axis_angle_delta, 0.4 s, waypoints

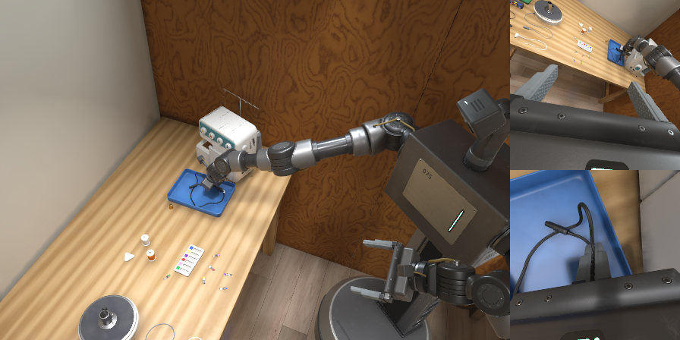R 579 -697 36, 3 -53 -85, -84 -48 26, 3. L 473 87 486, 45 -74 -51, -71 -64 29, 110. Base. Camera 958 385 1337, -34 -59 -73, -89 45 4

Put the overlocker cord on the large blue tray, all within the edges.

right position: 0.1 -0.3 -0.7; rotation: 0.00 -0.46 0.89 0.6; gripper: 0.0
left position: 0.0 0.0 0.0
base: 0.0 0.0 0.0
